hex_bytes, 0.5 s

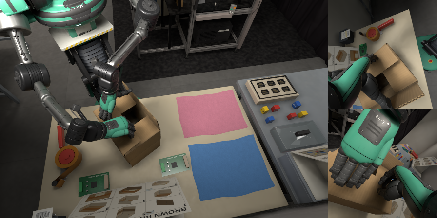R -161 685 300, 9 99 6, 84 -11 53, 8, tips 15 35 124, 21 58 125, 4 58 125, -12 59 122, -28 61 109. L -189 671 421, 40 87 29, 69 -49 53, 96, tips 15 35 108, 21 -127 110, 4 -127 110, -13 -128 107, -30 -121 88. Base. Camera 1711, 0 86 51, 100 0 0

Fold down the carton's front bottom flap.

80F7828A47BA80D7FAE978008008008008008008008008008008008008008008008008008008008008000008008008008008008008097F1802800800800800800800800800800
